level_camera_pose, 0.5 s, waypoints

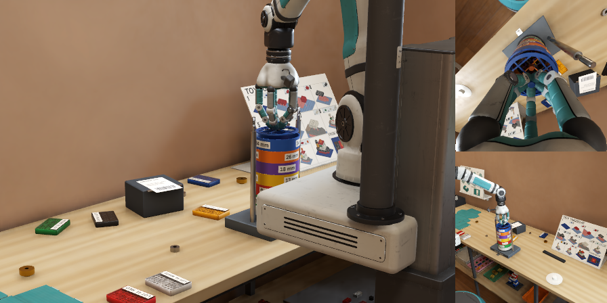R 122 385 1793, 0 100 0, -73 0 68, 9, tips 0 -11 147, 11 -3 146, 8 10 147, -8 11 147, -12 -4 145. Base. Camera 646, 0 25 97, 100 0 0
R530596698500600500427500568009t500500500i500500500m500500500r500500500l500500500 B500500500

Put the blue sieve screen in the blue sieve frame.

R530605698500600500427500568000t500511493i485506491m490486490r512487490l511504494
